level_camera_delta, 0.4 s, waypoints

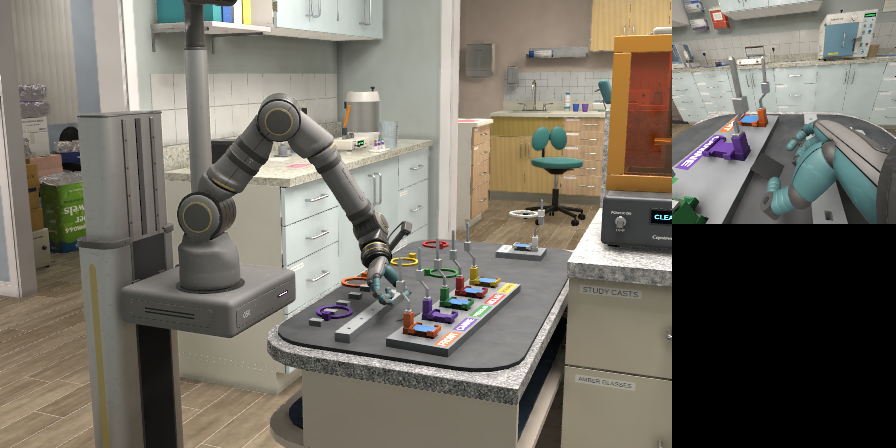R 123 441 1419, 58 67 -46, -61 -1 -79, 26, tips 13 13 91, 13 66 91, 6 37 62. Base. Camera 481, 0 19 98, 100 1 0

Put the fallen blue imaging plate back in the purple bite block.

R517526476502503498500t500500500i500500500m500500500 B500500500
